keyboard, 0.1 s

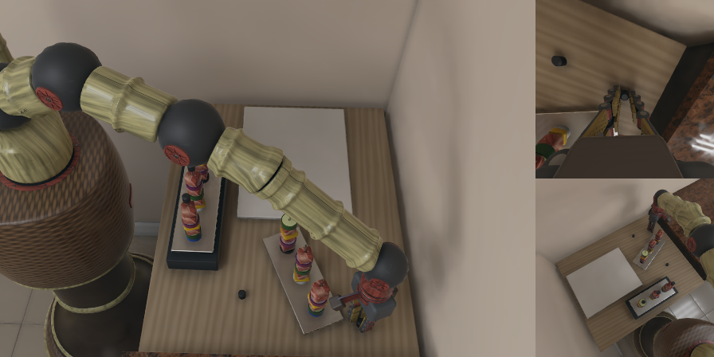R 224 1113 413, 1 100 0, 35 0 -94, 16. Base. Camera 1138, 1 81 58, 100 -1 0

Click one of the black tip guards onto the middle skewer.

> r13 x7
